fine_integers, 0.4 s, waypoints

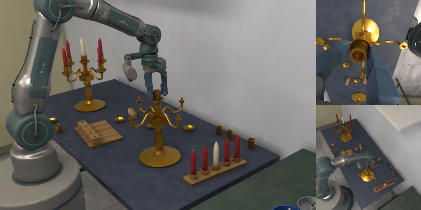R 526 -41 294, 0 0 -100, -96 27 0, 43. Base. Camera -338 -1149 841, 58 72 -39, 77 -64 -5
52556,-4088,29396,-18913,25062,-56,4334,0,0,0

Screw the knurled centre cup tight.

52909,-5628,29332,-27466,15247,-95,4334,2,-17,-1
